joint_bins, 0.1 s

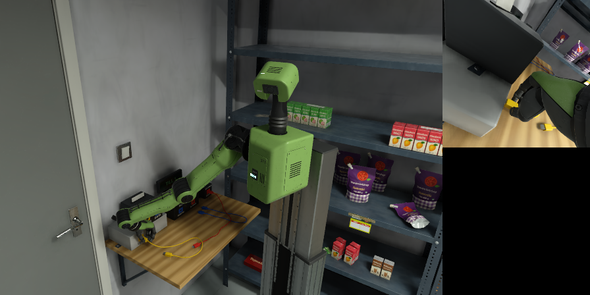R joints 28 29 37 -101 142, 360 -508 48, -5 -5 -100, -96 -28 6, 9, tips 15 35 124, 21 60 126, 4 58 125, -12 55 123. Torso joints 878. Base. Camera 855 749 1057, -56 -74 -38, -80 60 1

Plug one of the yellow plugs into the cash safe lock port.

129 128 127 129 128 0 128 128 128 128 128 128 128 128 128 128 128 128 128 128 128 128
